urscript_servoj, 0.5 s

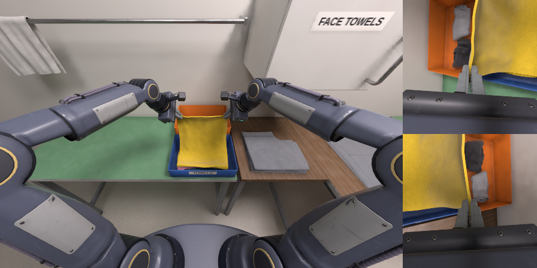R joints -7 14 12 90 -14 48 -76, 540 -112 250, 49 32 -81, 86 -1 52, 3. L joints -10 15 10 90 -14 47 -75, 541 100 248, 49 -33 -81, -85 0 -52, 3. Torso joints 387. Base. Head 0 45. Camera 54 0 623, 71 0 -71, 0 -100 0
servoj([-0.1295, 0.2499, 0.2008, 1.5728, -0.2446, 0.8346, -1.3197]) # right
rq_move(249) # right
servoj([-0.1697, 0.2621, 0.1772, 1.5759, -0.2396, 0.8186, -1.3132]) # left
rq_move(248) # left
set_torso([0.387])
set_base([0.000, 0.000, 0.0000])
set_head([0.0013, 0.7863])

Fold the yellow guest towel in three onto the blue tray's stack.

servoj([-0.0990, 0.3225, 0.1954, 1.5631, -0.2298, 0.7916, -1.3484]) # right
rq_move(255) # right
servoj([-0.1444, 0.3379, 0.1698, 1.5565, -0.2335, 0.7838, -1.3349]) # left
rq_move(255) # left
